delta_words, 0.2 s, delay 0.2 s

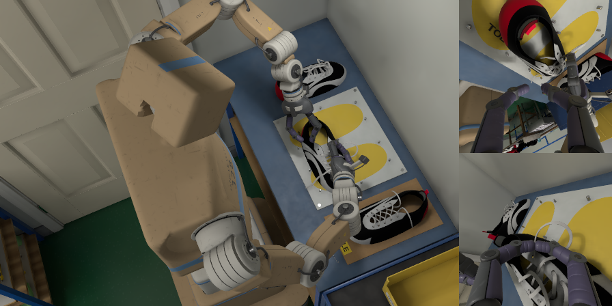R 146 1586 731, 4 44 90, 60 71 -37, 0, tips 0 -7 131, 0 5 131. L 42 1537 739, 20 84 -51, 91 -35 -22, 19, tips 0 18 146, 0 -18 146. Base. Camera 1660, -11 90 41, 99 12 0

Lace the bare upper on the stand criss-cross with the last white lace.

R right 0 tipaway 0t500503498i500495497 L right 14 up 4 near 4 tipaway 14 cw 19 tipright 12 close 10t500499500i500502500
